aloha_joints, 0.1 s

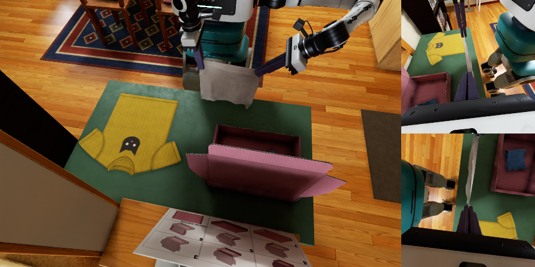R joints 149 9 -126 113 -31 52 -24, 330 8 256, 0 14 -99, 100 0 0, 2. L joints 104 90 -94 122 134 -74 -60, 330 227 259, 0 -71 -70, -100 -1 1, 2. Torso joints 327. Base. Camera 968 180 903, -46 -15 -87, -22 97 -5
[1.809, 1.576, -1.632, 2.131, 2.337, -1.298, -1.042, 0.01, 2.602, 0.152, -2.193, 1.969, -0.546, 0.906, -0.421, 0.02, 0.327, 0.000, 0.000, 0.000]

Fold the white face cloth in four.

[1.796, 1.647, -1.627, 2.206, 2.329, -1.297, -1.043, 0.00, 2.629, 0.149, -2.174, 2.044, -0.545, 0.862, -0.372, 0.00, 0.327, 0.000, 0.000, 0.000]
